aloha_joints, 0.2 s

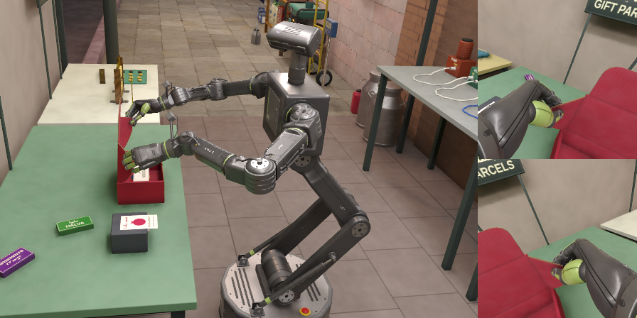R joints 60 47 -61 107 17 -55 121, 633 -164 204, 58 60 -55, 77 -62 14, 0, tips 14 43 124, 22 55 127, 4 56 125, -12 56 121, -28 51 110. L joints 74 51 -78 106 19 -51 130, 635 165 204, 57 -60 -56, -79 -60 -15, 0, tips 14 -41 123, 21 -54 126, 4 -54 125, -13 -55 121, -28 -50 109. Torso joints 381. Base. Camera 581 1662 964, -19 -87 -45, -98 18 6
[1.287, 0.886, -1.369, 1.848, 0.330, -0.890, 2.267, 0.00, 0.014, -0.041, 0.123, 0.021, -0.054, 0.126, 0.004, -0.054, 0.125, -0.013, -0.055, 0.121, -0.028, -0.050, 0.109, 1.056, 0.828, -1.071, 1.863, 0.302, -0.968, 2.115, 0.00, 0.014, 0.043, 0.124, 0.022, 0.055, 0.127, 0.004, 0.056, 0.125, -0.012, 0.056, 0.121, -0.028, 0.051, 0.110, 0.381, 0.000, 0.000, 0.000]

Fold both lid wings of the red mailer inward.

[1.226, 0.812, -1.338, 1.928, 0.184, -1.120, 2.440, 0.00, 0.016, -0.050, 0.120, 0.020, -0.043, 0.122, 0.004, -0.050, 0.123, -0.012, -0.055, 0.121, -0.027, -0.050, 0.109, 1.015, 0.750, -1.075, 1.936, 0.133, -1.175, 2.284, 0.00, 0.018, 0.054, 0.120, 0.020, 0.043, 0.122, 0.004, 0.052, 0.123, -0.012, 0.055, 0.121, -0.028, 0.051, 0.110, 0.382, 0.000, 0.000, 0.000]
